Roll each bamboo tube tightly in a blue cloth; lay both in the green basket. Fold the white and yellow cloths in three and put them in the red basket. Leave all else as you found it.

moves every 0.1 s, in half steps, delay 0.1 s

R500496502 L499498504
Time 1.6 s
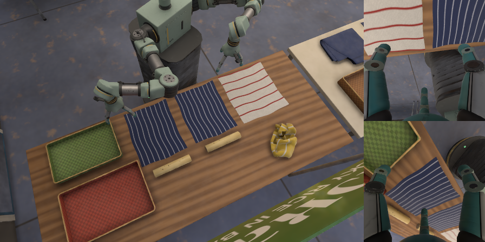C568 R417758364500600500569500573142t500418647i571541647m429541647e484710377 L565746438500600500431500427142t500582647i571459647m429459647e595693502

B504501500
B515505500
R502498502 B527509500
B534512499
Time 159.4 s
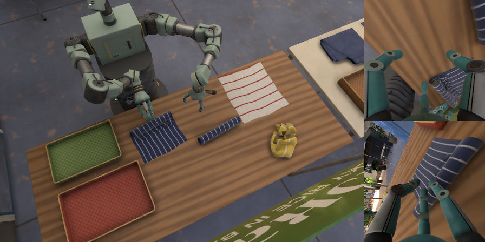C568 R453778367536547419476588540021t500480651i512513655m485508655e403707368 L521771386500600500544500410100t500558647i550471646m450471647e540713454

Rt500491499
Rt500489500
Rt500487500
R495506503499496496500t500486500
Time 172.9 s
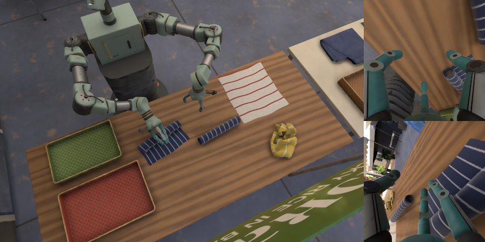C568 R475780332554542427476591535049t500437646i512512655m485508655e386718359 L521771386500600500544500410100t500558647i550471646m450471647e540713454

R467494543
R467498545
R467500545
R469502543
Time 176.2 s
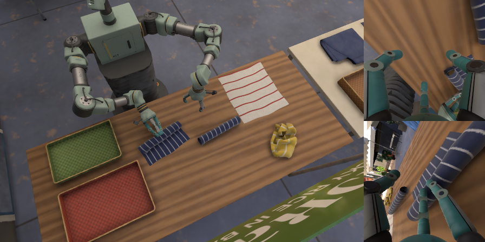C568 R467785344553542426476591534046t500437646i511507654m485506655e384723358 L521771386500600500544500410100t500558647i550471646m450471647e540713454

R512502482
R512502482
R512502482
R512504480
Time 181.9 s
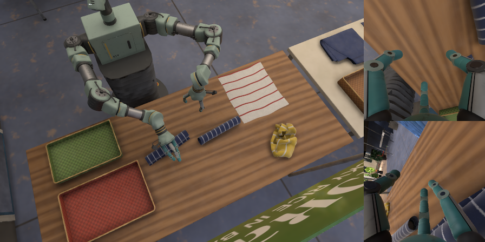C568 R492780309546551427470586541049t500437646i512512655m485508655e402719365 L521771386500600500544500410100t500558647i550471646m450471647e540713454

hold
hold
R495488505504502503500
R492478509507504507500
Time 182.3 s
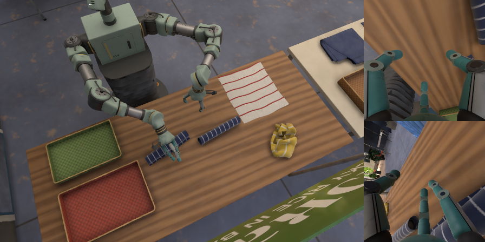C568 R492780309545552428469585542049t500437646i512512655m485508655e402719366 L521771386500600500544500410100t500558647i550471646m450471647e540713454

R487466514512506514500
R484460517515508519500
R482460519518510522500
R481462523520510524500
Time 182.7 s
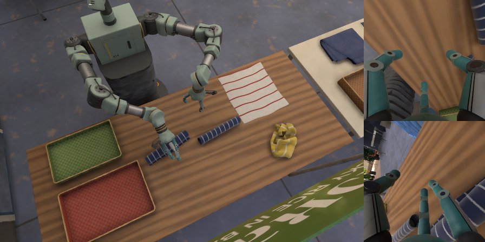C568 R490776310540558429466581547049t500437646i512512655m485508655e403714367 L521771386500600500544500410100t500558647i550471646m450471647e540713454

R479470525524506523500
R479476525528502522500
R477482524531498518500
R475484524534498517500
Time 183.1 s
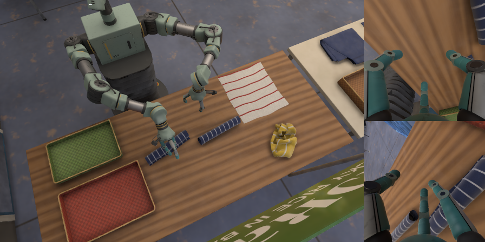C568 R488772313531568434459572556049t500437646i512512655m485508655e405708369 L521771386500600500544500410100t500558647i550471646m450471647e540713454

R477486526532496516500
R477486526532496516500
R479490526530496516500
R479492525528496515500
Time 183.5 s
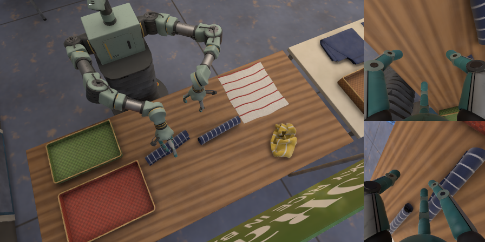C568 R485770317524581447452557566049t500437646i512512655m485508655e404707369 L521771386500600500544500410100t500558647i550471646m450471647e540713454

R482494521522498512500
R484496517517498509500
R490496512
R493496507506500503500
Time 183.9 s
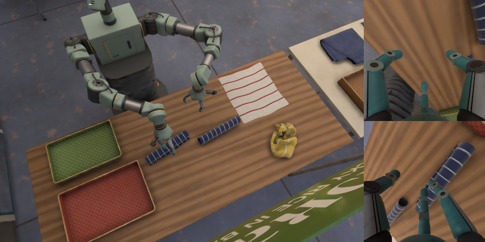C568 R482770321518590461447543573049t500437646i512512655m485508655e405707369 L521771386500600500544500410100t500558647i550471646m450471647e540713454

hold
hold
R497498504
hold
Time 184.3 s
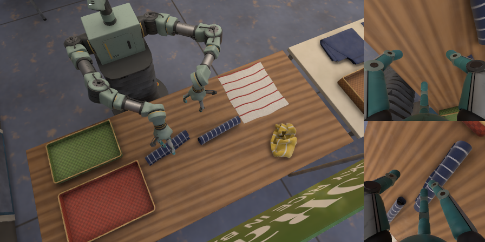C568 R481770322517591463446540574049t500437646i512512655m485508655e405708369 L521771386500600500544500410100t500558647i550471646m450471647e540713454

Rt500499501i503502501m497502501
Rt500494501i518509502m483510502
Rt500488501i539519499m463522499
Rt500483500i550524493m453528493
Rt500490500i542521490m460524490
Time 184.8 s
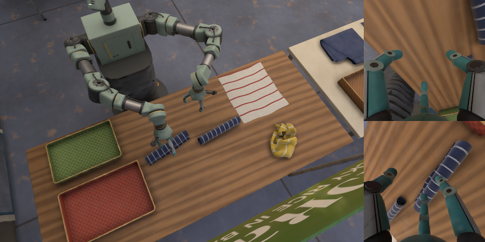C568 R481770322516591463446540574091t500427648i537524657m462521657e405708369 L521771386500600500544500410100t500558647i550471646m450471647e540713454

Rt500493499i526513491m475515491
Rt500497499m488507494
Rt500497499
hold
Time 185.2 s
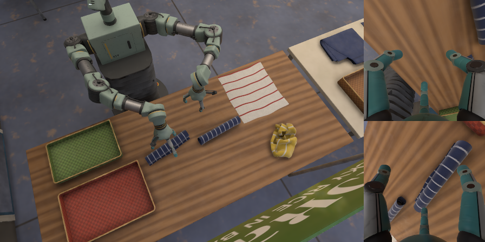C568 R481770322517591463446540574142t500418647i570540648m431540648e405708369 L521771386500600500544500410100t500558647i550471646m450471647e540713454

R496498501t500501500
R494498501 B500501500
R490498500 B501503500
R485496501 B502504500
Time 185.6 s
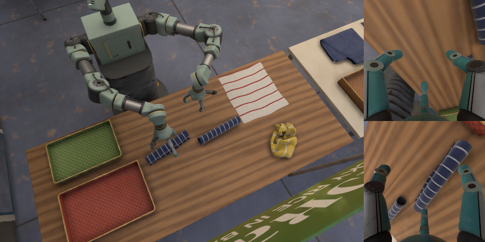C568 R481770322517591463446540574142t500418647i571541647m429541647e405708369 L521771386500600500544500410100t500558647i550471646m450471647e540713454

R484496501 B503505500
R480498500 B503507500
R476496499e485492493 B503508500
R473496503 B503509500
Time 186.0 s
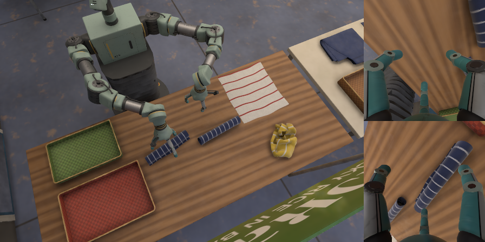C568 R481770321517591463446540574142t500418647i571541647m429541646e405707368 L524771386500600500544500410100t500558647i550471646m450471647e543713454

R469494502 B504510500
R465498502 B505512500
R465498502 B505513500
R462500499 B506514500
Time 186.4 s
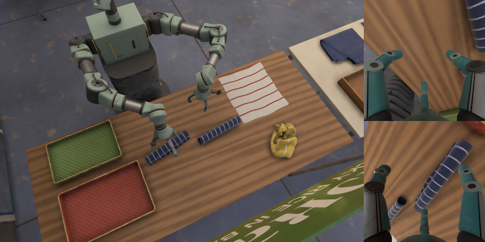C568 R482770322517591463446540574142t500418647i571541647m429541646e405704367 L528771387500600500544500410100t500558647i550471646m450471647e547713455

R459496500 B506514500
R455496500 B506515500
R455498500 B506515500
R453496501 B507516499
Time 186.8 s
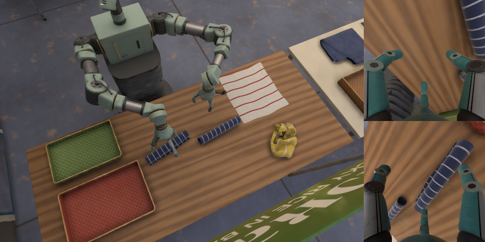C568 R482770322517591463446540574142t500418647i571541647m429541646e405703364 L534771387500600500544500410100t500558647i550471646m450471647e553713455

R453498501 B507517500
R451498499 B507517500
R451498501 B507517500
R451496501e459492490 B507517500
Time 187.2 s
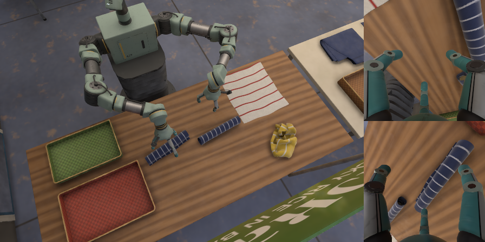C568 R482770322517591463446540574142t500418647i571541647m429541646e405701362 L541771387500600500544500410100t500558647i550471646m450471647e560713455

R449498499e461492493 B507517500
R451498499 B507517500
R451498501 B507516500
R453498501 B507516500
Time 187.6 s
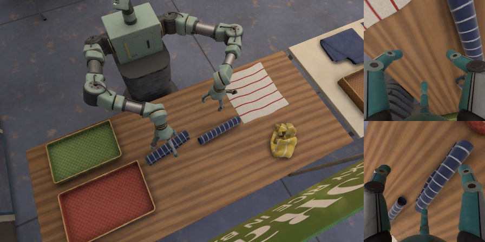C568 R482770321517591463446540574142t500418647i571541647m429541646e405699361 L548771387500600500544500410100t500558647i550471646m450471647e567713455

R455496502 B507515500
R455498500 B506515499
R459496500 B505514500
R459496500 B505514500
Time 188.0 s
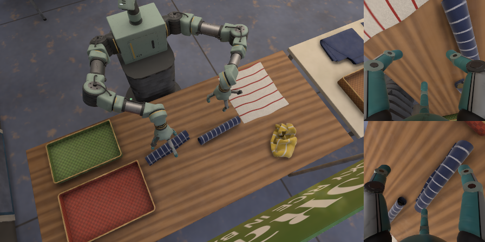C568 R482770321517591463446540574142t500418647i571541647m429541646e405698360 L555771387500600500544500410100t500558647i550471646m450471647e574713455

R463496501 B505513500
R465498500 B505512500
R470498498 B504510500
R471498501 B504509500
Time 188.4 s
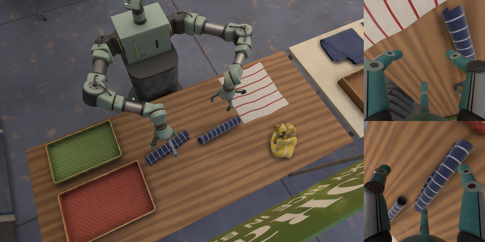C568 R482770322517591463446540574142t500418647i571541647m429541646e405697360 L561771387500600500544500410100t500558647i550471646m450471647e579713455

R473498501 B503507500
R477496502 B503506500
R484498501 B502505500
R485496501 B502504500
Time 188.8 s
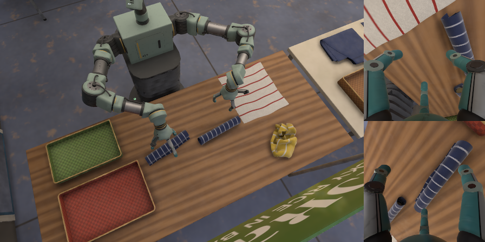C568 R481770322517591463446540574142t500418647i571541647m429541646e405697360 L563771387500600500544500410100t500558647i550471646m450471647e583713455

R490498500
hold
hold
hold
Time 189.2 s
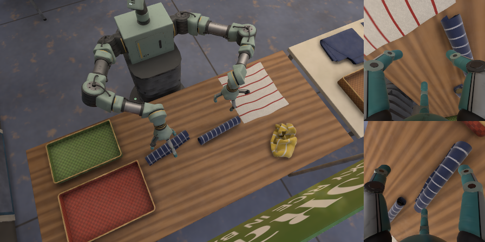C568 R481770321517591463446540574142t500418647i571541647m429541646e404697360 L564771387500600500544500410100t500558647i550471646m450471647e584713455

hold
hold
R497500507t500505500i495497499m505497500 L494498489t500499500i499500500m501501500
R492504511502500500500t500512500i489494499m511494500 L488498475
R488510518504500501500t500512500i491495499m510494500 L482498458498498500500
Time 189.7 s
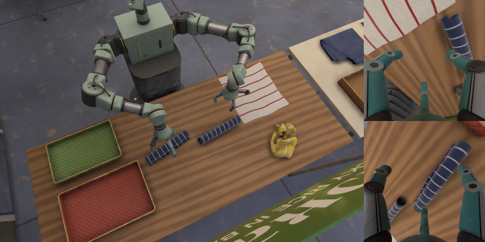C568 R481770321517591463446540574142t500420647i570540647m430540647e404697360 L564771387500600500544500410099t500558647i550471646m450471647e584713455

R484514521506498499500t500509500i491495500m510494500 L478500445496498497500
R483518523508498500500t500506500i490494500m510494500 L475502436
R483518525508498500500t500505500i490494500m510494500 L474504432496498497500
R485520526510498502500t500505500i496498500m504498500 L474504432496498497500
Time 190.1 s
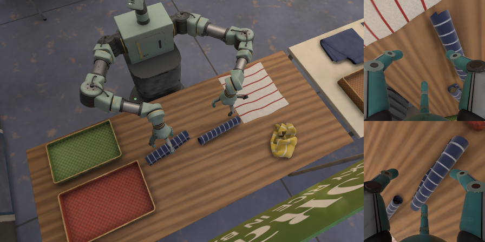C568 R479772325517592466446538575112t500434647i555532647m446531647e402698360 L561771378501600499545499411098t500557647i550471646m451472647e580713448

R487520524508498501500t500507500i496498500m503498500 L474506434496496497500
R488522520510498502500t500501500i498499500m501499500 L477508439496496497500
R488522518508500500500t500502501i489494500m510494500 L478510445496496499500
R491522517510500500500t500501500i499499500m501500500 L479512449494498499500
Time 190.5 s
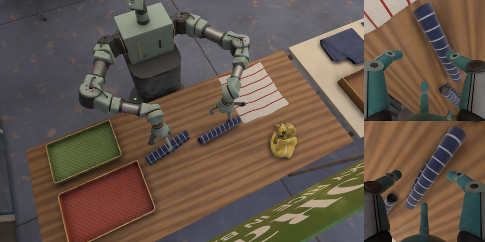C568 R477776328516594471444533576101t500439647i550529647m450529647e401700359 L557773367502600498546497412098t500557647i550471646m451472647e575714439

R491524515508500500500t500505500i496497500m505498500 L482514454494498499500
R494524511508498501500t500503499i504502500m496502500 L484514456494498497500
R497524507508498501500 L487516463
R499524506 L488518467496498497500
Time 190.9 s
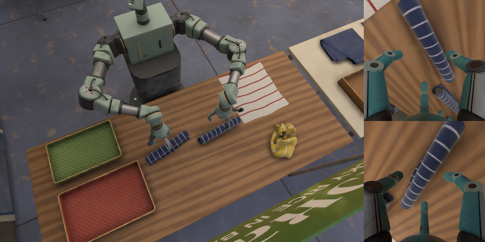C568 R476780330516595475444530577094t500443647i547527647m453527647e400702358 L555775360503600495548495412098t500557647i550471646m451472647e570715432

R499524504 L493520474496498497500
R500526502502500500500 L496520479496496497500
R500526500 L499522485496496497500
R502528498 L498526489
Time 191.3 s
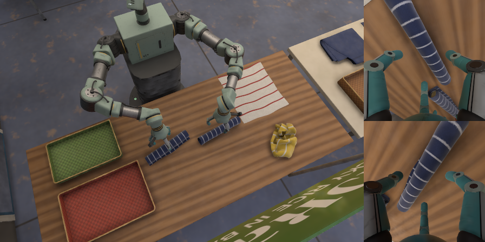C568 R476784330516596477444528578098t500443647i549528647m451528647e400705358 L554779355504600494549493413098t500557647i550471646m451472647e567718428

R502528498 L499532494
R505528497 L501540496498500500500
R505528495 L502548498
R505526493 L502550498
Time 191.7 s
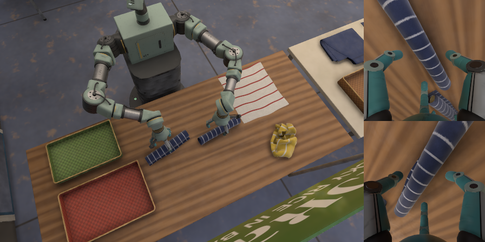C568 R476789330516596478444527578098t500443647i549528647m451528647e401708357 L554784353504600493549492413098t500557647i550471646m451472647e566721427

R505524493 L502548500
R505520493 L500540500
R503514494 L500532502
R503508496 L500520502
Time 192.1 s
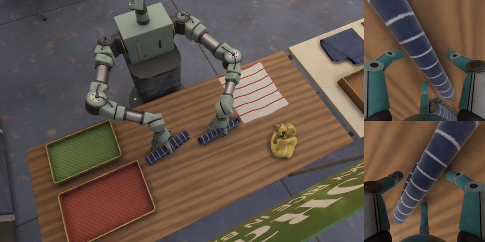C568 R477793328516596478444527578098t500443647i549528647m451528647e403712356 L554792353504600493549491413098t500557647i550471646m451472647e566726427

hold
hold
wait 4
R502496502
hold
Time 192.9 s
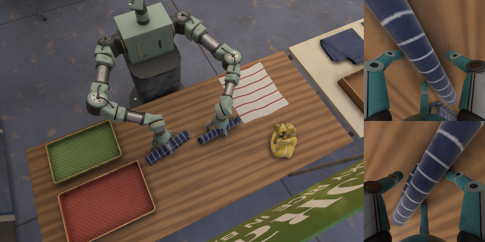C568 R478794328516596477444528578098t500443647i549528647m451528647e404713356 L554794353504600492549491413098t500557647i550471646m451472647e566728427

hold
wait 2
Rt500509500i493496500m507496500 Lt500492500i492505500m507504500
Rt500513500i490494500m510495500 Lt500489500i489506500m510506500
Ri490494500m510495500 Lt500490500i489506500m510506500
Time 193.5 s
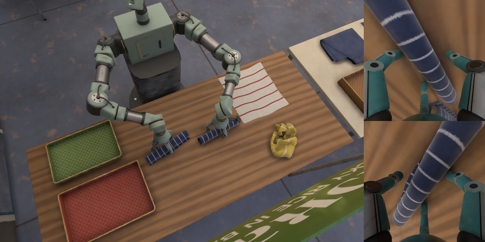C568 R478794328516596477444527578095t500445647i548528647m452528647e404713356 L554794353504600492549491413095t500555647i548472646m452472647e566728427

Rt500511500i490494500m510494500 Lt500493500i490506500m510506500
Rt500511500i490494500m510494500 Lt500489500i490506500m510506500
Rt500510500i490494500m510494500 Lt500488500i491506500m510506500
Rt500504499i494496498m506496498 Lt500495500i496503500m505503500
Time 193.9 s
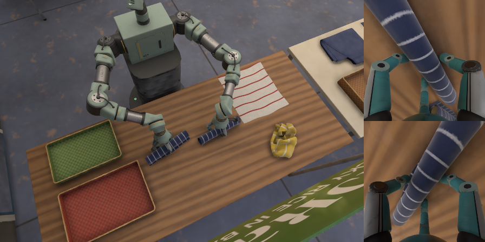C568 R478794328516596478444527578065t500461647i536521647m464521647e404713356 L554794353504600492549491413066t500543647i535480647m465480647e566728427

Rt500511497i488492496m513492496 Li499501499m502501499
Rt500517495i482488493m518488493 Lt500492498i492505498m508505498
Ri484489495 Lt500486496i486509495m514509495
Lt500483495i482511494m518511494
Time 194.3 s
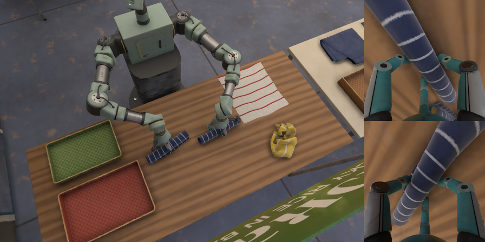C568 R478794328516596477444528578055t500461647i527519645m473519645e404713356 L554794353505600492549491413059t500540647i531481646m469481647e566728427

Rt500518495m510489496 Lm515511494
Lt500483496
hold
Rt500519495i492489496 Lt500482495
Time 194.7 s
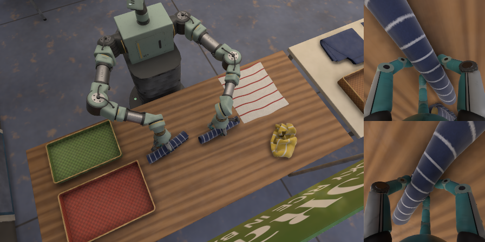C568 R478794328516596477444528578049t500461647i522519645m477519644e404713356 L554794353505600492549491413049t500539647i523481645m477481645e566728427

Rm509489496
hold
Ri492490496 Li490511496
hold
L498496502
R500490502502500500500 L498490502
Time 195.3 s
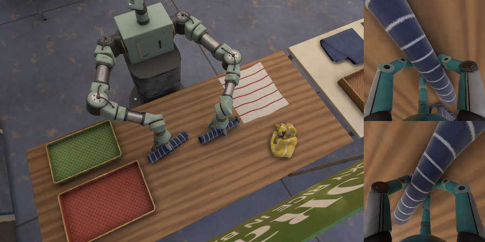C568 R478794328516596477444528578048t500461647i522518644m478519644e404713356 L554794353505600492549491413049t500539647i523482645m477482645e566728427

R500482502506500501500 L497482504m510511495
R500472502507500503500e514486503 L497472504
R500464502509500506500i493490496e520480504 L497464506m510511496
R500458502511500508500i494490497 L497458507
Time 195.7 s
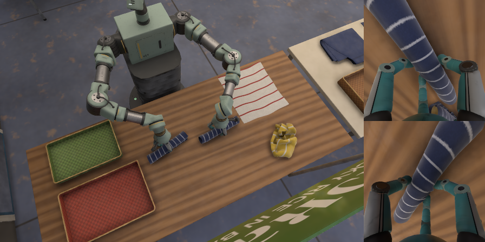C568 R478793328515597480444525579045t500462647i520518644m480518644e404712356 L554793353504600493549491413047t500539647i521482645m479482644e566727427

R498454502513504509500t500517496i496491498m504491498 L496454509500502500500
R497454506513506507500t500516496i497492498m503492498 L496454511502504500500m507511496
R497454507513508507500t500515497i498492499m502492499 L495454513t500483496i493510497m506510497
R494454511513508507500t500514497i499493499m501493499 L495458517502504500500i494510497
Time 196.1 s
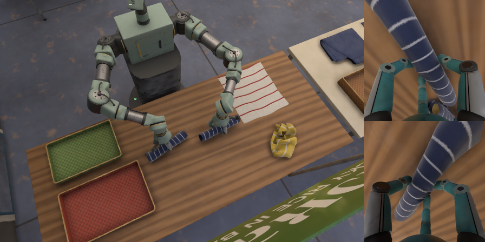C568 R478787328511598486444518581044t500462647i519518644m480518644e407708357 L554787354504600493549491413046t500539647i520482645m480482644e567723428

R491456515515508509500t500512498i501494500m499494500 L494458521500504500500t500484496i495509497m505510497
R490458519515510509500i502495500m498494500 L492460523502504500500m504509498
R488458520515510509500t500507498i506497501m494497501 L491460527502504500500t500485496i496508497
R485462524513510509500t500506499i507498502m493498502 L490460529502504502500m503509498
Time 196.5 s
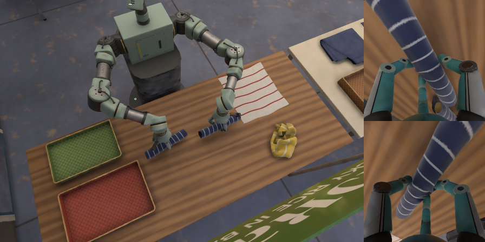C568 R477781330506600493447509584045t500463648i520518645m479518645e409704358 L553781356504600493547492412046t500539647i520482645m480482644e568719429

R483462525513510509500m495499501 L492462531502506502500t500485497i497508498
R482466529513510509500t500499500i504501501m496501501 L490462533
R481468533515510509500t500498500 L489464537502506500500m503508498
R482472529513508507500 L489470535
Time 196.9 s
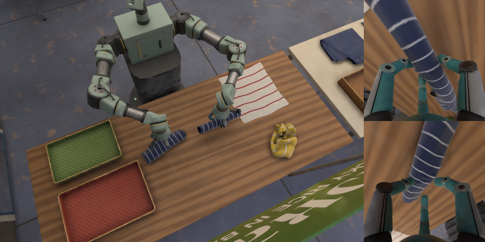C568 R474775333501600500451501587047t500469646i527516646m473516647e409700359 L552776361503600494544494411047t500539647i521482645m480482645e570716432

R486482522 Lt500486497i498507499m502508499
L495488513t500487497i499507499m501507499
Lt500488497i500506499m500507499
hold
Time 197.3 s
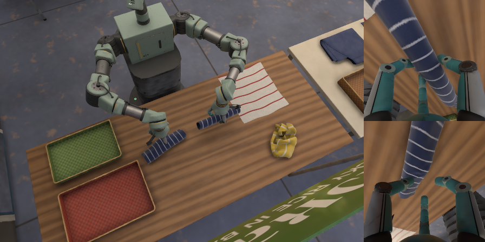C568 R472772337499600505454495589050t500467646i528517647m472516647e409698360 L551772365502600495543494410047t500539647i521482645m479481645e572713435

Li500506499
hold
hold
hold
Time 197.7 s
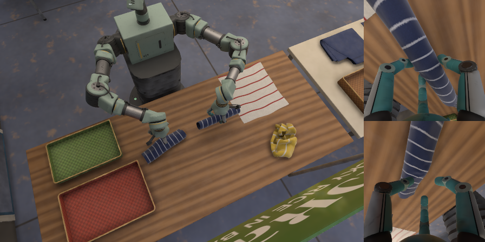C568 R472772337498600506455494589050t500467646i528517647m472516647e409698360 L551773365502600495543494410047t500539647i521481645m479481645e572713435

hold
hold
hold
hold
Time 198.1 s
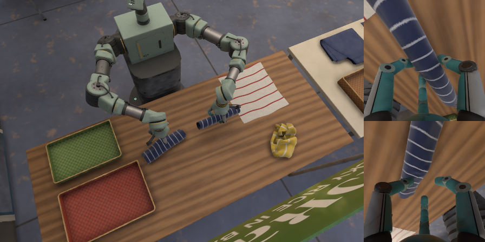C568 R472772337498600505454494589050t500467646i528517647m472516647e409698360 L551772365502600495543494410048t500539647i521481645m479481645e572713435

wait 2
Lt500484496i494509497m505509497
Lt500481495i490512495m509512496
Lt500480495
Lm509512496
Lt500480494
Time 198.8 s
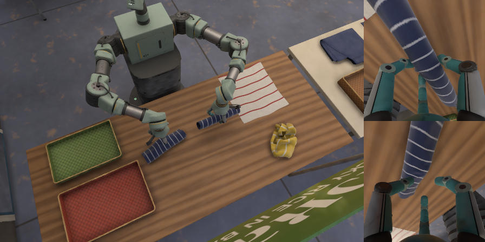C568 R472772337498600505454494589050t500467646i528517647m472516647e409698360 L551773365502600495543494410046t500539648i520482645m480482645e572713435

Lm509512495
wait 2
Rt500490500i506503500m494503500
Rt500487501
Rt500487501i506503500m494503500
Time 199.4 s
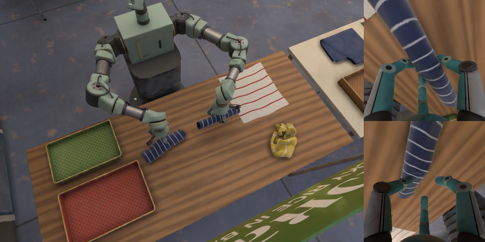C568 R472772337498600505454494589057t500462647i531518647m469518647e409698360 L551773365502600495543494410045t500539648i520482645m481482644e572713435

Rt500488500i506504500m494504500
Rt500489500i505503500m495503500
Rt500492499
hold
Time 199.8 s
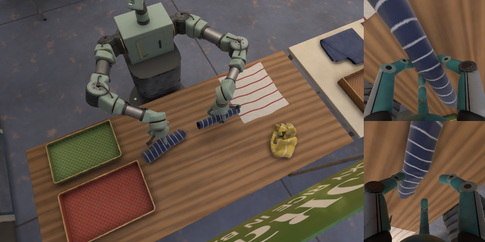C568 R472772337498600505454494589078t500446647i538522647m462522647e409698360 L551773365502600495543494410045t500539648i520482645m481482644e572713435

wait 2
R500500502496498497500
R500502500494496497500
R501506496491494494500
R501508494489494494500
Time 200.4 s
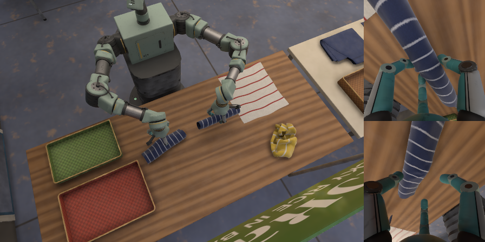C568 R472772337499600504454496589081t500444646i538522647m462522647e408698360 L551773365502600495543494410045t500539648i520482645m481482644e572713435

R501512492487492491500
R503514493485492491500
R501518492483490491500
R501520492483490491500
